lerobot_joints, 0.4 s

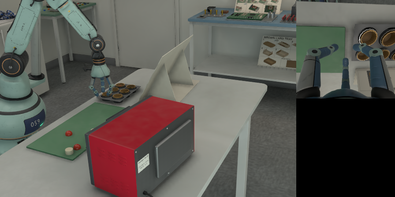R joints -30 12 125 -9 33 -22, 310 196 820, 0 1 -100, 51 86 1, 44, tips 0 -30 147, 26 15 147, -26 15 147. Torso joints 162. Base. Camera 1295 -1247 1520, -42 82 -40, 90 43 -5
{"j1.pos": -30.4, "j2.pos": 12.5, "j3.pos": 124.7, "j4.pos": -9.2, "j5.pos": 32.9, "j6.pos": -21.5, "grip.pos": 31, "thumb_x.pos": 0.0, "thumb_y.pos": -29.9, "thumb_z.pos": 146.6, "index_x.pos": 25.8, "index_y.pos": 15.2, "index_z.pos": 146.7, "middle_x.pos": -25.9, "middle_y.pos": 15.0, "middle_z.pos": 146.7, "t1.pos": 162.0, "forward.pos": 0.0, "left.pos": 0.0, "turn_left.pos": 0.0}

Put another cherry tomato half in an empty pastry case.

{"j1.pos": -15.0, "j2.pos": 8.5, "j3.pos": 129.9, "j4.pos": -5.1, "j5.pos": 30.6, "j6.pos": -40.0, "grip.pos": 31, "thumb_x.pos": 0.0, "thumb_y.pos": -30.0, "thumb_z.pos": 146.6, "index_x.pos": 25.9, "index_y.pos": 15.3, "index_z.pos": 146.6, "middle_x.pos": -25.6, "middle_y.pos": 15.4, "middle_z.pos": 146.6, "t1.pos": 162.0, "forward.pos": -0.1, "left.pos": 0.1, "turn_left.pos": 0.0}
